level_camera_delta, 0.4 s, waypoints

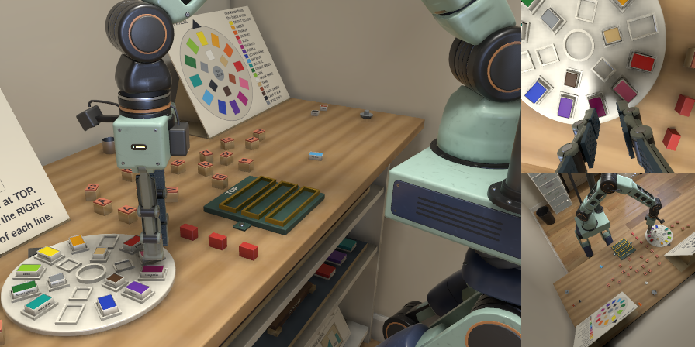R -143 374 628, -1 100 -1, 2 1 100, 26. Base. Camera 435, 0 40 92, 100 0 0

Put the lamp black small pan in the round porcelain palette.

R552487636500507499505 B500500500
